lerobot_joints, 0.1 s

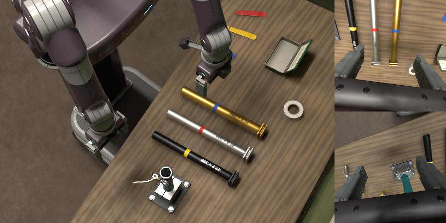R joints 19 4 43 117 0 17 -20, 308 -277 246, 0 0 -100, 0 100 0, 94. L joints -23 29 18 104 0 29 22, 412 43 255, 0 0 -100, 0 100 0, 94. Torso joints 833. Camera 820 -525 1629, -30 27 -91, 76 64 -6
{"right_j1.pos": 19.5, "right_j2.pos": 3.8, "right_j3.pos": 42.8, "right_j4.pos": 116.5, "right_j5.pos": 0.0, "right_j6.pos": 16.9, "right_j7.pos": -19.5, "right_grip.pos": 100, "left_j1.pos": -22.5, "left_j2.pos": 29.1, "left_j3.pos": 17.8, "left_j4.pos": 103.9, "left_j5.pos": 0.1, "left_j6.pos": 29.1, "left_j7.pos": 22.4, "left_grip.pos": 100, "t1.pos": 833.2}

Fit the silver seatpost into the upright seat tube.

{"right_j1.pos": 19.6, "right_j2.pos": 3.8, "right_j3.pos": 42.7, "right_j4.pos": 116.5, "right_j5.pos": 0.1, "right_j6.pos": 17.0, "right_j7.pos": -19.7, "right_grip.pos": 100, "left_j1.pos": -22.6, "left_j2.pos": 29.2, "left_j3.pos": 17.7, "left_j4.pos": 103.8, "left_j5.pos": 0.0, "left_j6.pos": 29.3, "left_j7.pos": 22.5, "left_grip.pos": 66, "t1.pos": 833.2}
